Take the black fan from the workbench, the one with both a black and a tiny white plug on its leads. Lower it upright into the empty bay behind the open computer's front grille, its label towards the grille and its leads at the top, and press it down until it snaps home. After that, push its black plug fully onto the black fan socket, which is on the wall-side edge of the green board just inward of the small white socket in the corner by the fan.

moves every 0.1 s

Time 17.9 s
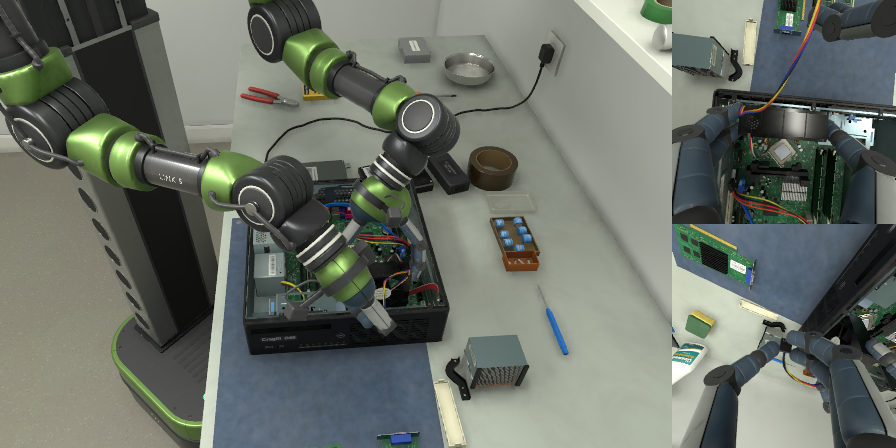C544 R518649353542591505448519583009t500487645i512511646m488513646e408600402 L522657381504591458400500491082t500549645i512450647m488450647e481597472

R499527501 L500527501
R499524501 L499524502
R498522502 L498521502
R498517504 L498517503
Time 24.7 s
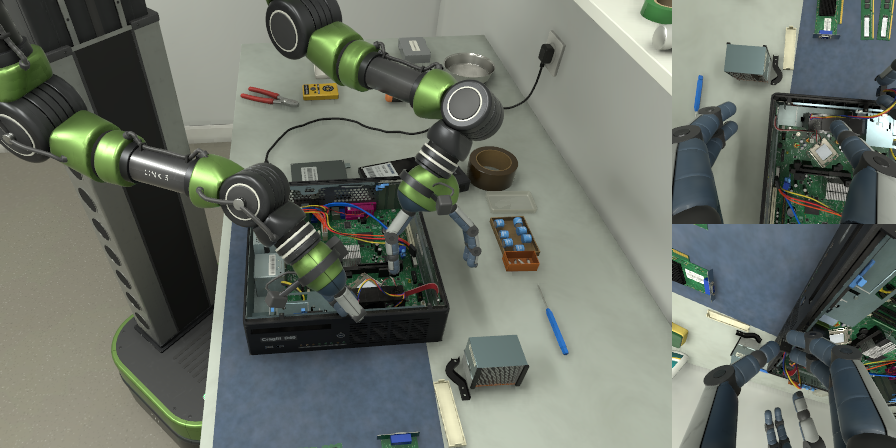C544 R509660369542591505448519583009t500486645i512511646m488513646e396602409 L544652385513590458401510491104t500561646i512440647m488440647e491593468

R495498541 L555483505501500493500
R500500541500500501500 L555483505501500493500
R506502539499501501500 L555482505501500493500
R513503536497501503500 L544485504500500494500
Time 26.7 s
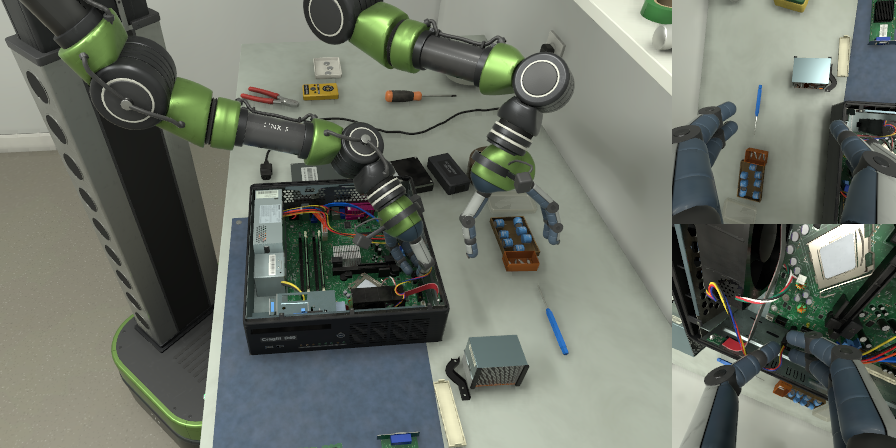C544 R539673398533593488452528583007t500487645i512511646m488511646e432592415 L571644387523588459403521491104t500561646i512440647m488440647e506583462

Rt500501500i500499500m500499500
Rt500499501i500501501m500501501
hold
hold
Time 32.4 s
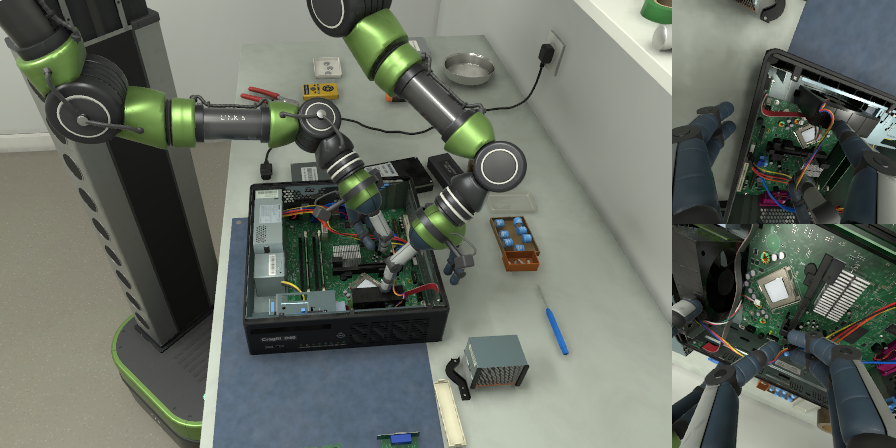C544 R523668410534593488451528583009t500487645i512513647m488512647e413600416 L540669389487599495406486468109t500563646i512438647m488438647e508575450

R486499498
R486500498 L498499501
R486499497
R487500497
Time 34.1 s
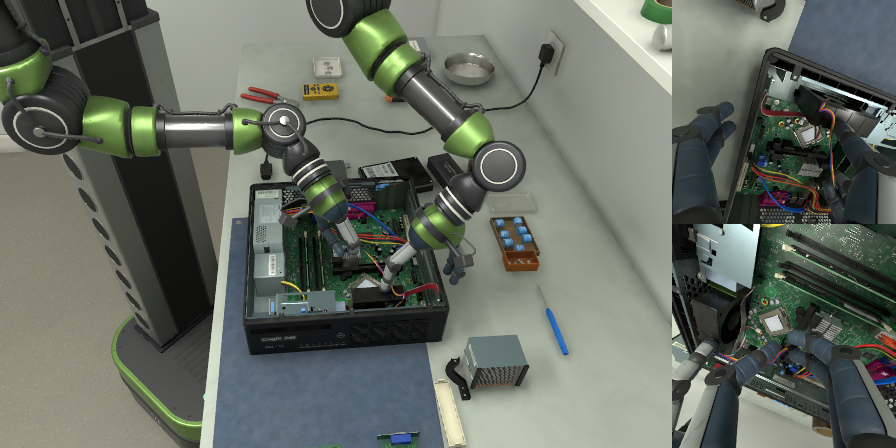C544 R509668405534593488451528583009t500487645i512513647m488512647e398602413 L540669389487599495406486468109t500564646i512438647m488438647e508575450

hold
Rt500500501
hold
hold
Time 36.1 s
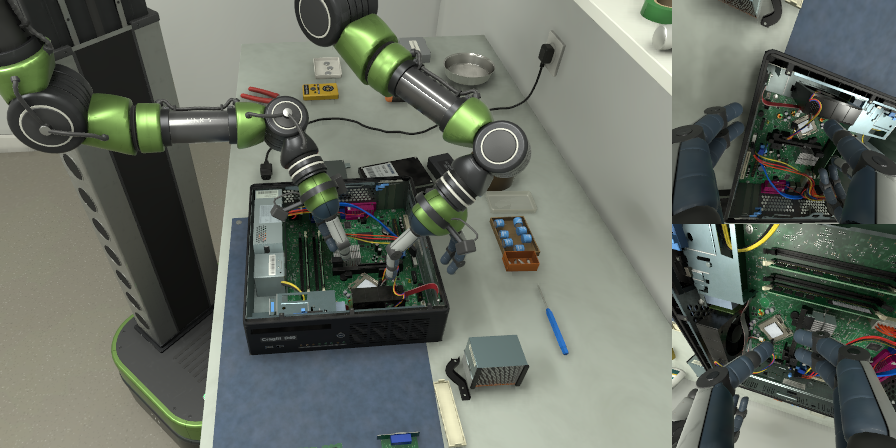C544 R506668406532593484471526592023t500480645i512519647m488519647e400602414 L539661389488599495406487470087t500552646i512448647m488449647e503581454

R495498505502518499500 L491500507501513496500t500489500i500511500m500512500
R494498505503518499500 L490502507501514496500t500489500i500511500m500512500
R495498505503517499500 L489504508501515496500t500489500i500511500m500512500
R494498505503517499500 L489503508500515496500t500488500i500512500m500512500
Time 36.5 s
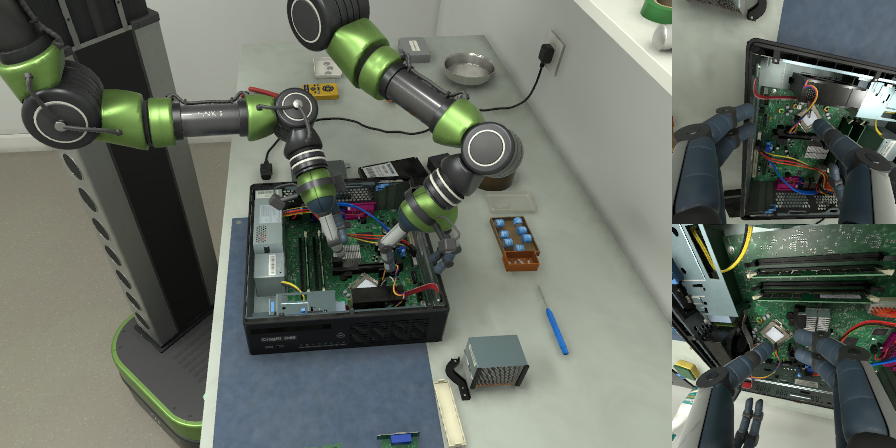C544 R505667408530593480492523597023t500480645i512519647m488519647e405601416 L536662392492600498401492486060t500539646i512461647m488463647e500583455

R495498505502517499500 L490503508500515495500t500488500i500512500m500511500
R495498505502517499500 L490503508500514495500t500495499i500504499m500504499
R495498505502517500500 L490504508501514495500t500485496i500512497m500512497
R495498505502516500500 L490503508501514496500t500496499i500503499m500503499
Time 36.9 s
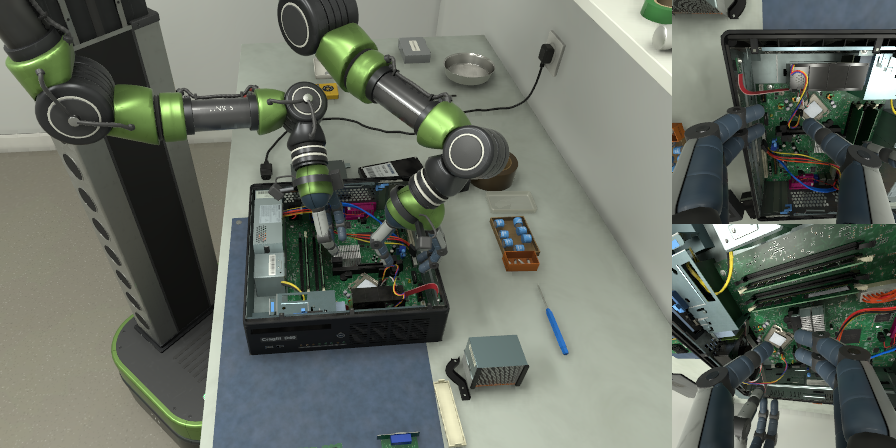C544 R503667409526594477513521597023t500480645i512519647m488519647e409600417 L533664395498600499400498504039t500528645i512472646m488473646e495586457

R496498504502512500500 L493502506t500488497i500510498m500510498
L496500503500505499500t500505502i500499502m500497502
Li500498501
Lt500507502
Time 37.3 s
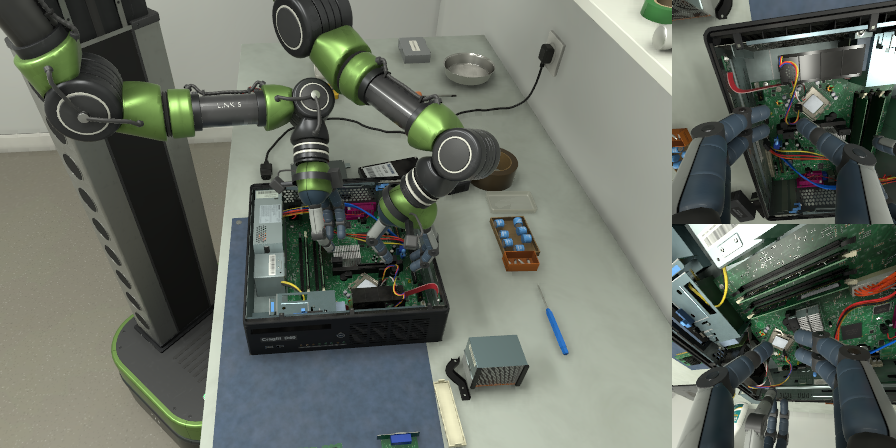C544 R502667410524594476523519595023t500480645i512519647m488519647e411600418 L532664396500600499401500513032t500525645i512476646m488476646e494588457

Lm500498500
L499500500
L499505500
L499510500
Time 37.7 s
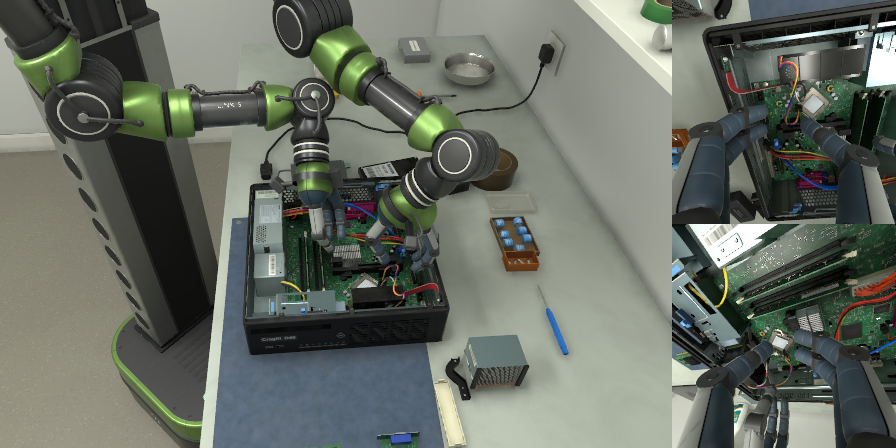C544 R502667410524594476523519595023t500480645i512519647m488519647e411600418 L532664396500600499401500513036t500527645i512474646m488474647e494587457

L499513500
L499513500
L499513500
L499513501
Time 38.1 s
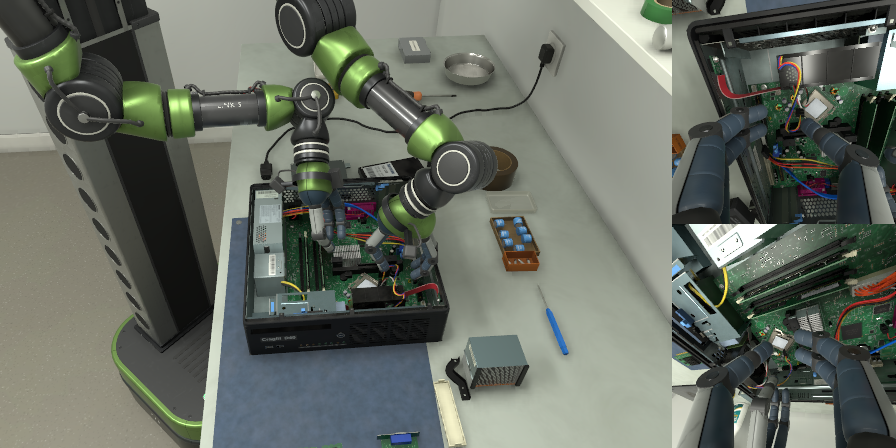C544 R502667410524594476523519595023t500480645i512519647m488519647e411600418 L532670396500600499401500513037t500527645i512474646m488474646e495586456

L498509501
hold
hold
Lt500496500i500504500m500504500
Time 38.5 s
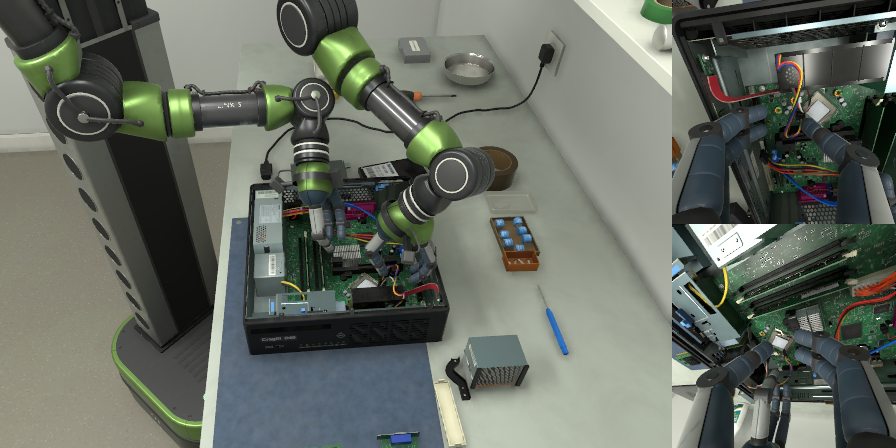C544 R502667410524594476523519595023t500480645i512519647m488519647e411600418 L532672396500600499401500512037t500527645i512474646m488474646e496585455

Lt500495500i500505500m500505500
hold
Lt500495500i500505500m500505500
Lt500495500i500505500m500505500
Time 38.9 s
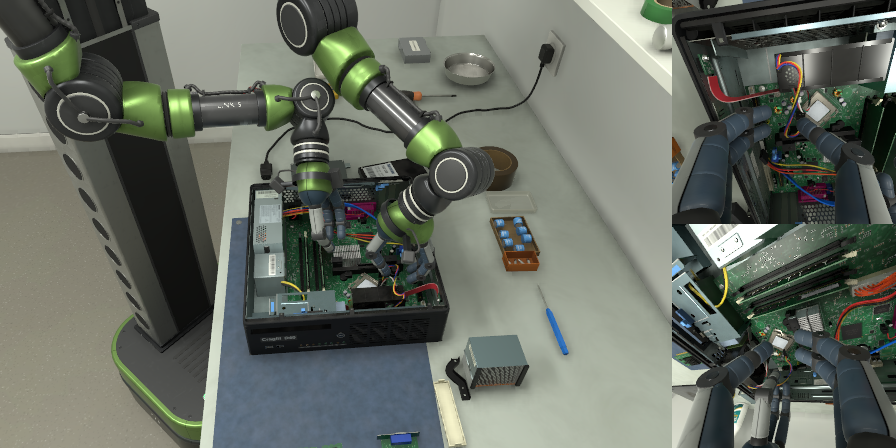C544 R502667410524594476523519595023t500480645i512519647m488519647e411600418 L531672396500600499401500512026t500522645i512479646m488479646e496585455

Lt500495500m500505500
Lt500495500i500505500m500505500
Lt500495500i500505500m500505500
Lt500495500m500505500
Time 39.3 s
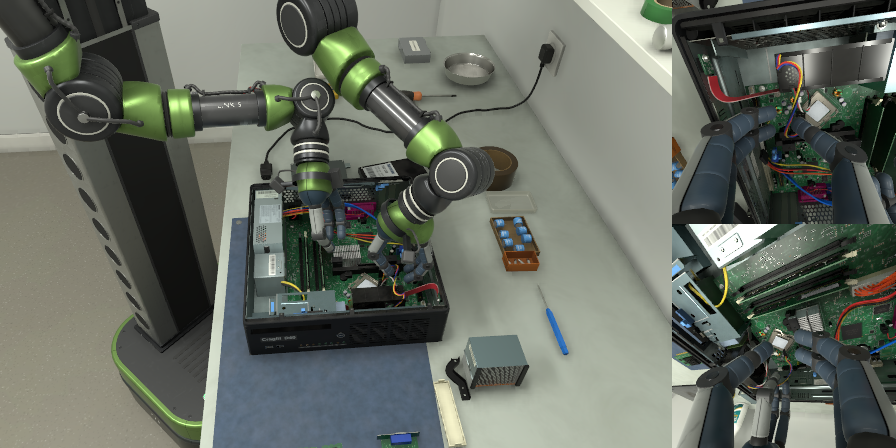C544 R502667410524594476523519595023t500480645i512519647m488519647e411600418 L531672396500600499401500512015t500516645i512484646m488485646e496585455

Lt500495500i500505500m500505500
Lt500495500i500505500m500505500
Lt500495500i500505500m500505500
Lt500495500i500505500m500505500
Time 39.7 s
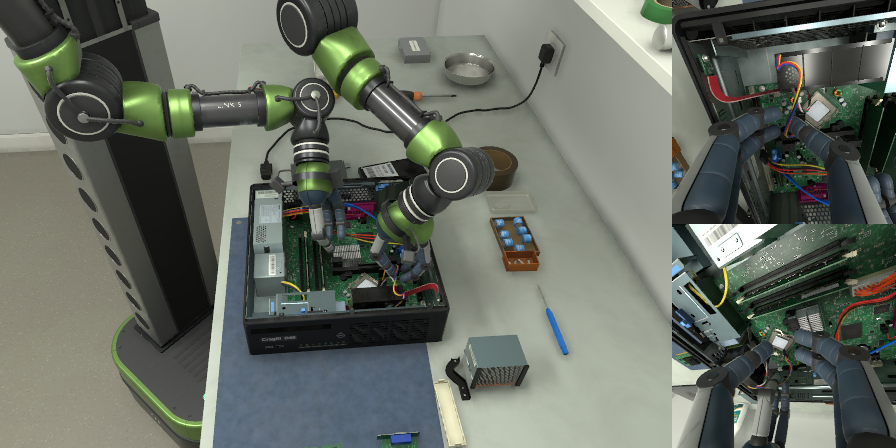C544 R502667410524594476523519595023t500480645i512519647m488519647e411600418 L531672396500600499401500513003t500510645i512490647m488490647e496585455

Lt500495500i500505500m500505500
Li500505500m500504500
Lt500495500i500505500m500505500
Lt500495500i500505500m500505500
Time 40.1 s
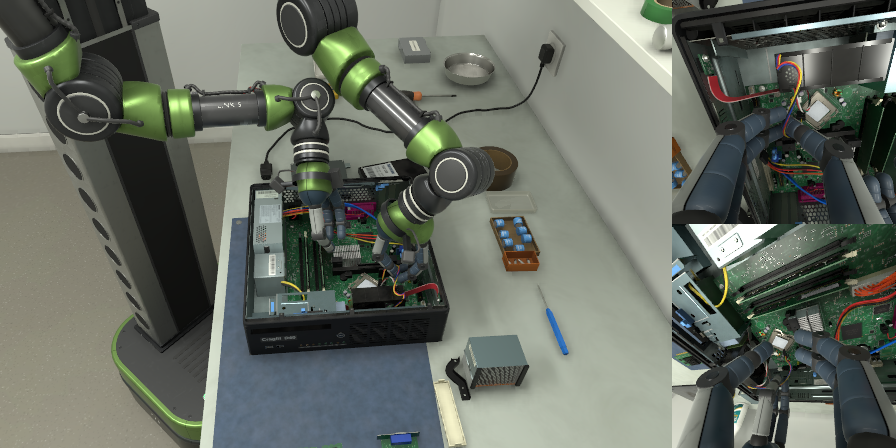C544 R502667410524594476523519595023t500480645i512519647m488519647e411600418 L531672396500600499401500512000t500506646i512495647m488495647e496585455

Lt500499499i500501499m500501499
Lt500495497i500505498m500505498
Lt500491496i500508497m500508497
Lt500489496i500509497m500509497
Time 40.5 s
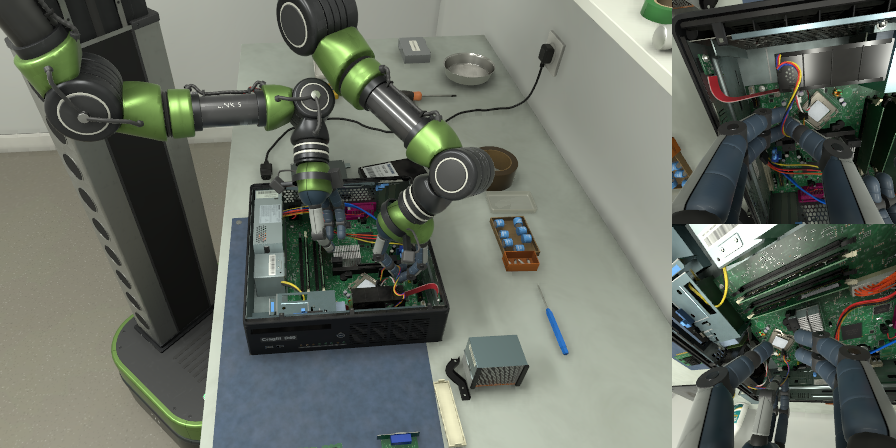C544 R502667410524594476523519595023t500480645i512519647m488519647e411600418 L531672396500600499401500513000t500504645i512496647m488496647e496585455

Lt500490496
Lm500508496
hold
hold
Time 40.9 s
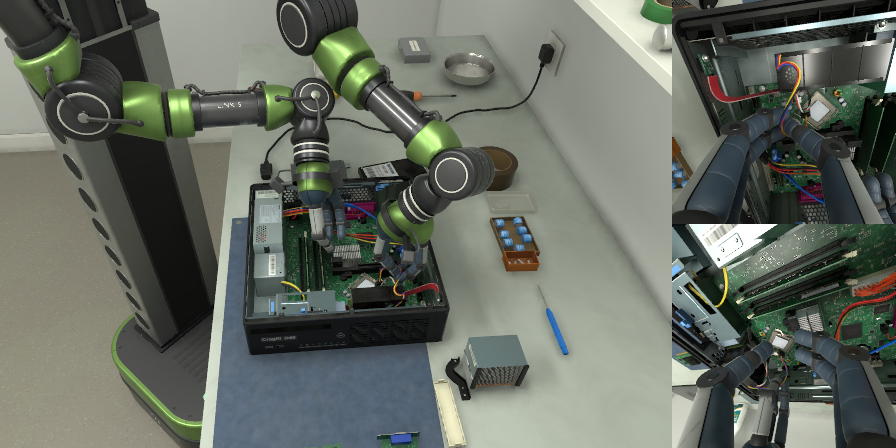C544 R502667410524594476523519595023t500480645i512519647m488519647e411600418 L531672396500600499401500513000t500503646i512497647m488497647e496585455

hold
hold
hold
hold
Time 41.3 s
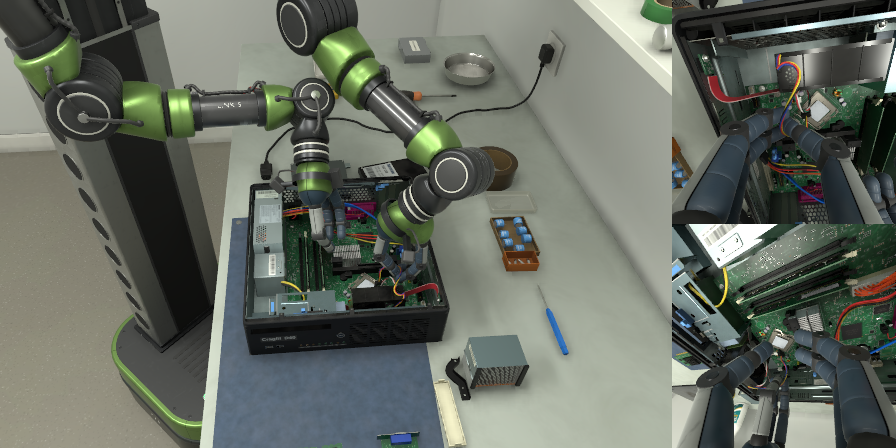C544 R502667410524594476523519595023t500480645i512519647m488519647e411600418 L531672396500600499401500513000t500503646i512497647m488497647e496585455

L499495500503499500500
L499491500506497501500
L498487499509496502500
L497487499509495503500
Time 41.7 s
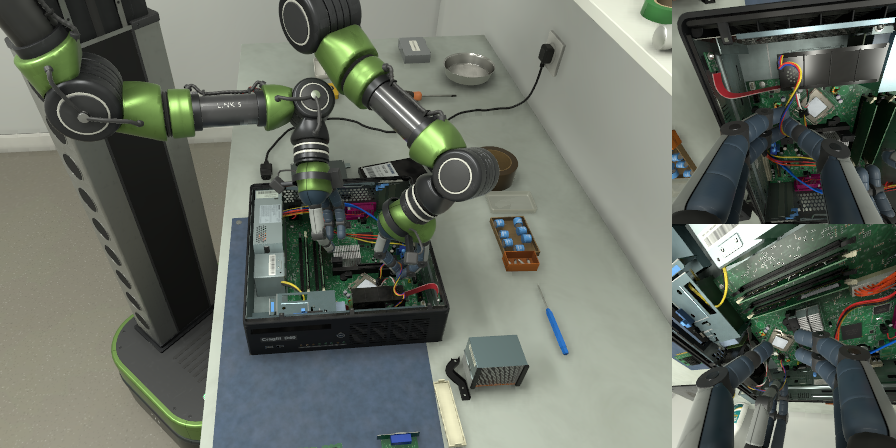C544 R502667410524594476523519595023t500480645i512519647m488519647e411600418 L531670396498600507400497509000t500503646i512497647m488497647e497584453

L496489500508494504500
L495491500507492504500
L494493499505490504500
L493495499505489504500
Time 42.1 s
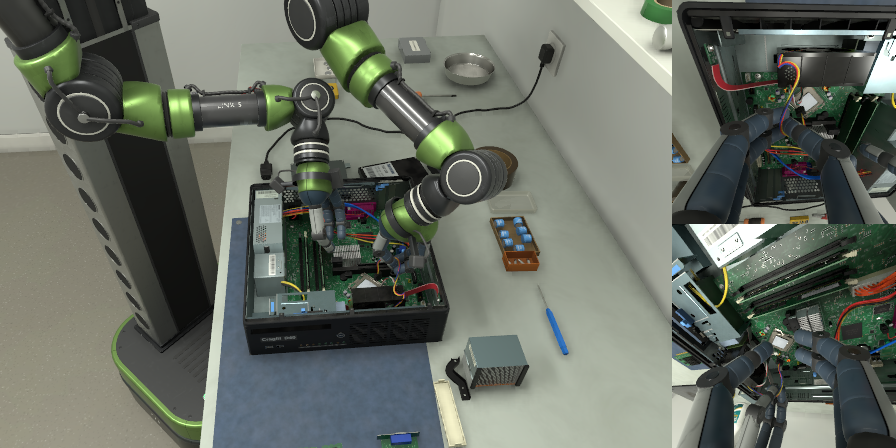C544 R502667410524594476523519595023t500480645i512519647m488519647e411600418 L530667396492599514400492499000t500503646i512497647m488497647e500580449

L493496499504488504500
L493496499504488504500
L492496499504488504500
L492497499504488504500
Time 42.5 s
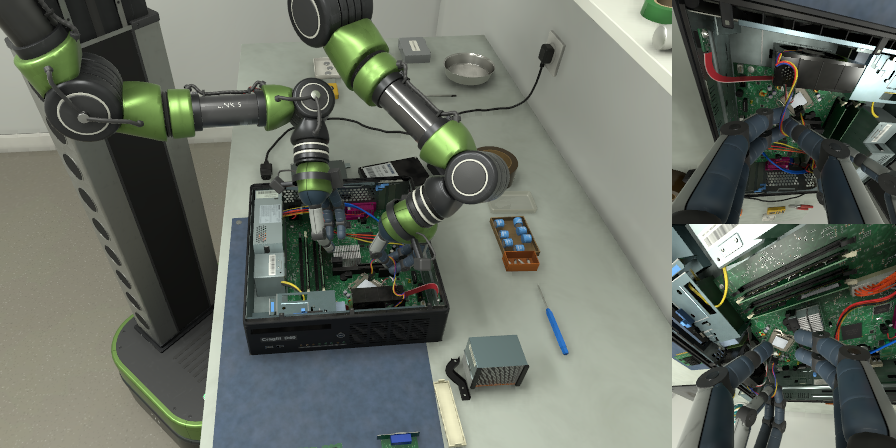C544 R502667410524594476523519595023t500480645i512519647m488519647e411600418 L527666395485597518402488483000t500503646i512497647m488497647e501579448

L492497499503488503500
L492497499502488503500
L491498499501487503500
L492498498501487504500
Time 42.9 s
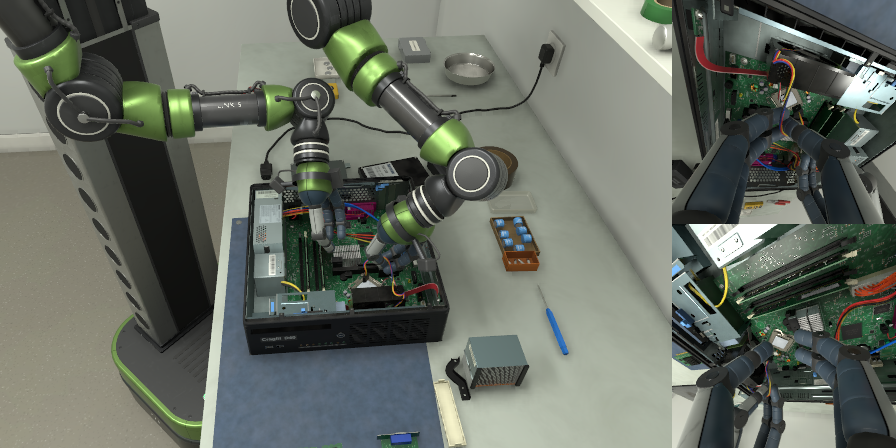C544 R502667410524594476523519595023t500480645i512519647m488519647e411600418 L525665395478596518406485468000t500503646i512497647m488497647e501580450

L492499498501487504500
L492499498501488504500
L491499498501488503500
L491499498501488503500
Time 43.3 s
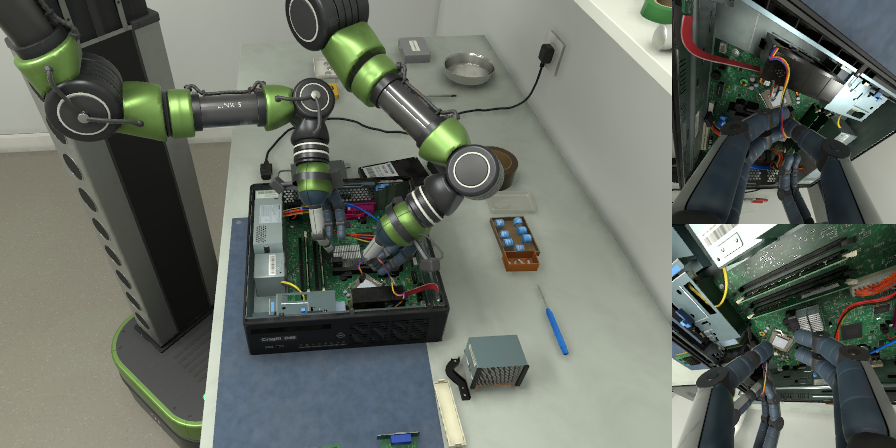C544 R502667410524594476523519595023t500480645i512519647m488519647e411600418 L522665394471595515413481454000t500503646i512497647m488497647e500582452

L494498499501491502500
hold
hold
hold
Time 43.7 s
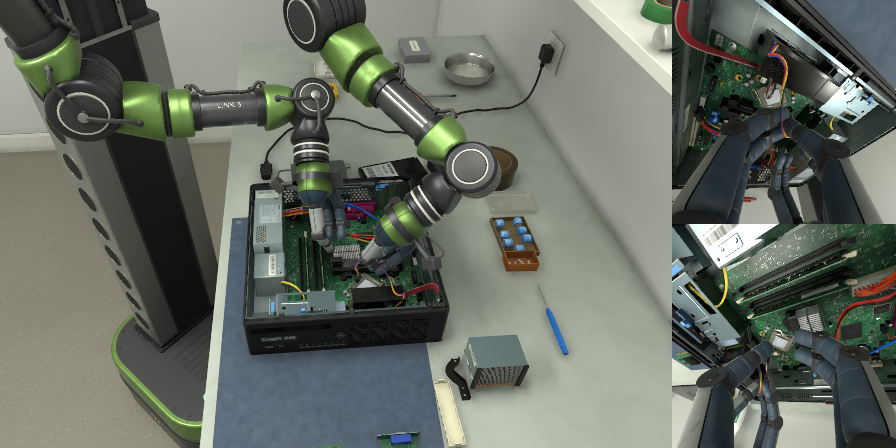C544 R502667410524594476523519595023t500480645i512519647m488519647e411600418 L521665393469594514416480449000t500503646i512497647m488497647e499583454

R499500500
hold
hold
R502499496500498497500 L499498501501502500500
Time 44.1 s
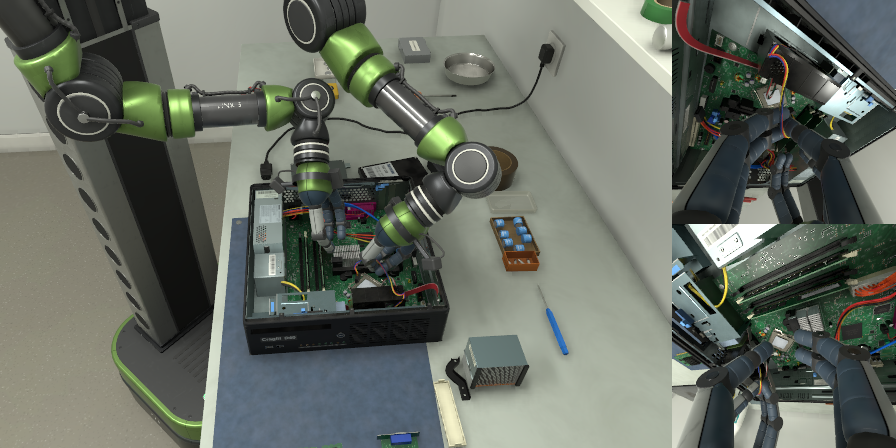C544 R502667410524594476523519595023t500480645i512519647m488519647e411600418 L521665393469594514416480449000t500503646i512497647m488497647e499583454

R505499491499495494500 L500497502502505501500
R507499487499494492500 L501496502503506501500
R508499487499494491500 L501496503503507501500
R508499486499494491500 L502495503503507501500
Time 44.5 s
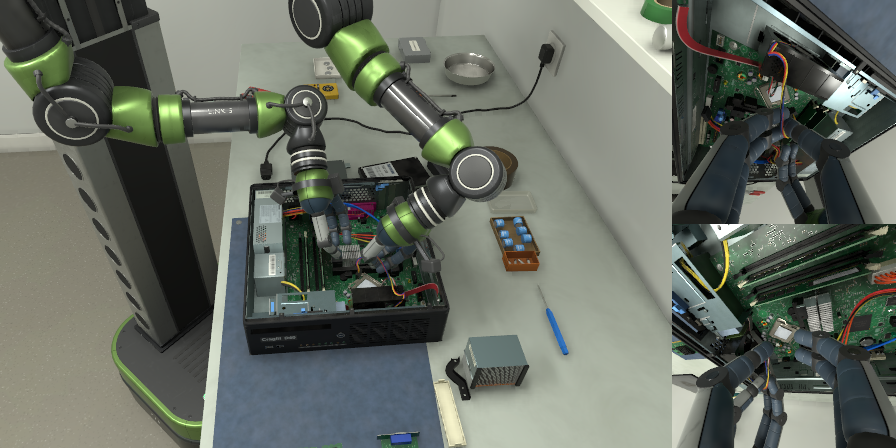C544 R505667406533592477519518597023t500480645i512519647m488519647e408601416 L522664394469593519413481454000t500503646i512497647m488497647e501580450

R508499487499494491500 L501495503503506501500
R508499487499493492500 L501496502503504501500
R507499488499494492500
R504499492500496494500
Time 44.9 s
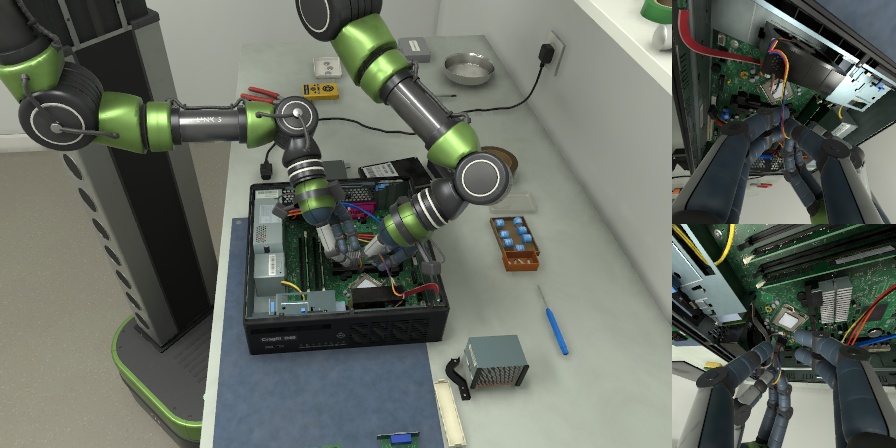C544 R509666401544587479512517598023t500480645i512519647m488519647e404601415 L523663395469592524411481458000t500503646i512497647m488497647e504575446

R501500496500498497500
hold
hold
hold
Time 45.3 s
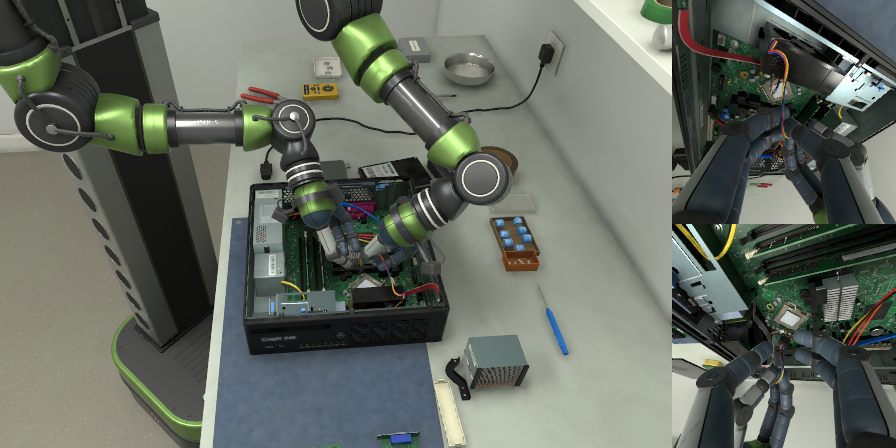C544 R509666401546587480512517598023t500480645i512519647m488519647e403602414 L523663395469592524411481458000t500503646i512497647m488497647e504575446

R502503500501502498500
R504506499502504496500
R505509498503506495500
R505509497503506495500
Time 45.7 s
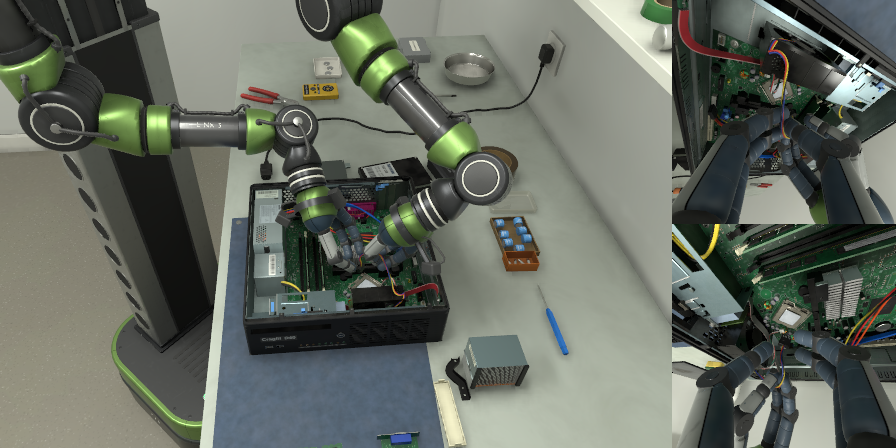C544 R511668400548585480516514598023t500480645i512519647m488519647e404601414 L523663395469592524411481458000t500503646i512497647m488497647e504575446

R504508498
R504506498
R503505499
R503505499
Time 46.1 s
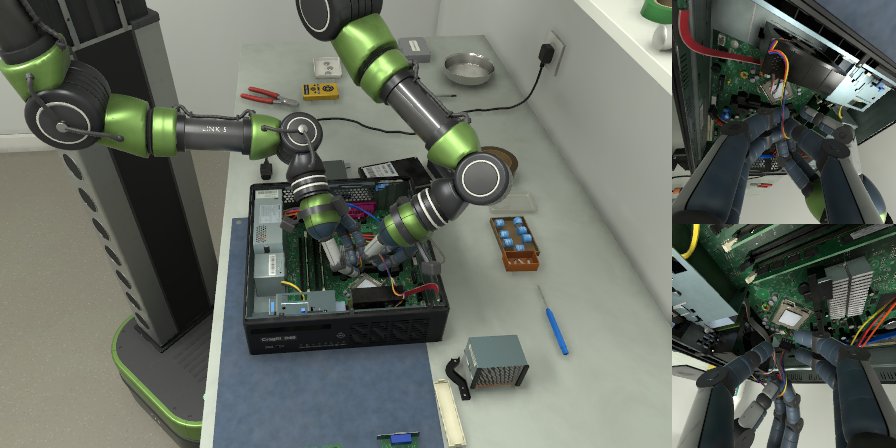C544 R512671399550584480520512597023t500480645i512519647m488519647e406601415 L523663395469592524411481458000t500503646i512497647m488497647e504575446

R501504500
hold
R499500500
L498498501
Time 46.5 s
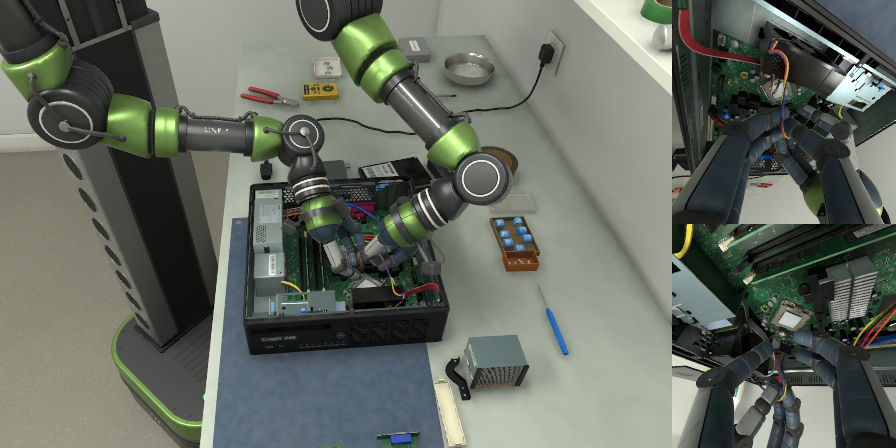C544 R513672399550584479519512597023t500480645i512519647m488519647e407601415 L523663395469592524411481458000t500503646i512497647m488497647e504575446

hold
hold
R499500500501499497500
R499500500502497495500
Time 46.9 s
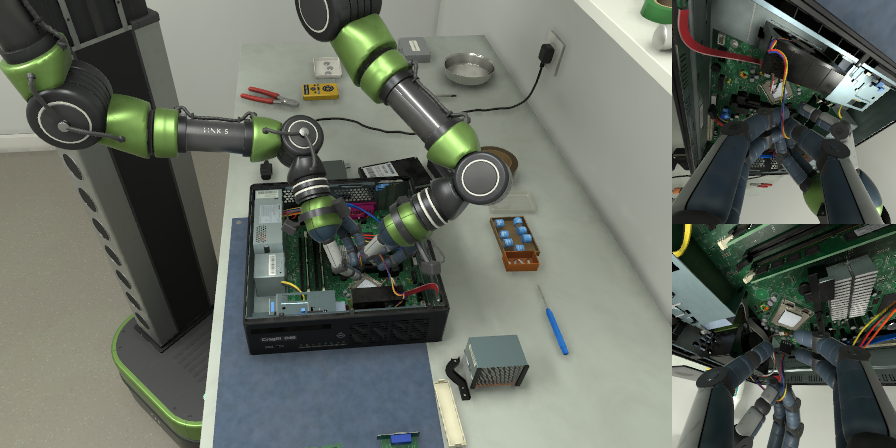C544 R513672399551584480519511598023t500480645i512519647m488519647e407601415 L522663395469592524411481458000t500503646i512497647m488497647e504575446

R498501500
hold
R499499501
hold
